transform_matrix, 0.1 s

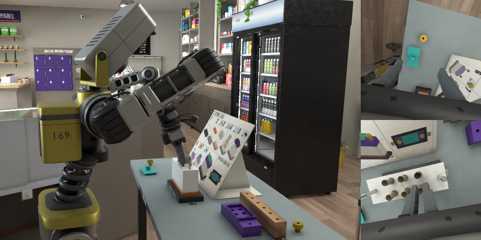R 347 12 134, 30 -6 -95, -17 -99 1, 11. L 350 378 223, 0 0 -100, 99 -16 0, 72. Base. Camera -147 -1109 479, 39 91 -16, 92 -40 1
right matrix: 0.940 -0.169 0.296 0.347 -0.157 -0.986 -0.063 0.012 0.302 0.013 -0.953 0.134; gripper: 0.011
left matrix: 0.163 0.987 0.002 0.350 0.987 -0.163 -0.002 0.378 -0.001 0.003 -1.000 0.223; gripper: 0.072
base: 0.000 0.000 0.000

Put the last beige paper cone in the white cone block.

right matrix: 0.941 -0.169 0.294 0.347 -0.158 -0.986 -0.063 0.012 0.301 0.013 -0.954 0.135; gripper: 0.026
left matrix: 0.163 0.987 0.002 0.350 0.987 -0.163 -0.001 0.378 -0.001 0.002 -1.000 0.223
